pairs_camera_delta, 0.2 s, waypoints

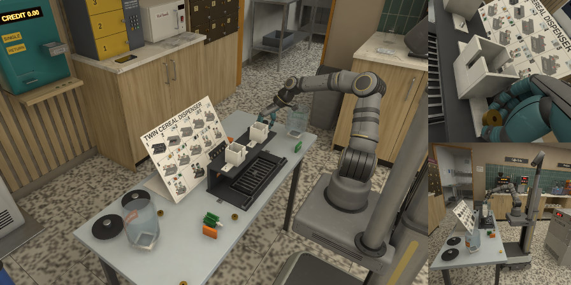R 233 -70 1356, 1 83 55, -100 5 -5, 17, tips 13 24 104, 20 54 105, 5 53 105. Base. Camera 887, -1 -82 -57

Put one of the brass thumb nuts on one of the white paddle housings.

position x=+0 y=+3 z=+2 grip=-15 thumb thumb_x=+1 thumb_y=+13 thumb_z=-4 index index_x=-1 index_y=-7 index_z=-2 middle middle_x=+0 middle_y=-5 middle_z=-2 | base forward=+0 left=+0 turn_left=+0.0
